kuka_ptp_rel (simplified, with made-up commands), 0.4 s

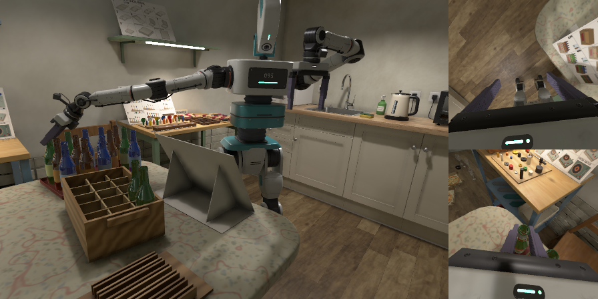R joints 66 63 113 32 87 36 11, 89 -997 930, -18 -68 -71, -97 26 0, 28. L joints 116 17 -94 87 -65 95 -109, 439 37 1129, 0 0 -100, 0 -100 0, 128. Torso joints 398. Base. Camera 1362 -558 1250, -92 27 -28, 27 96 4

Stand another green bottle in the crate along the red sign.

R: PTP_REL {A1 17.91, A2 -1.34, A3 -17.59, A4 6.73, A5 1.42, A6 7.05, A7 -6.06}
R: GRIP(0.0)
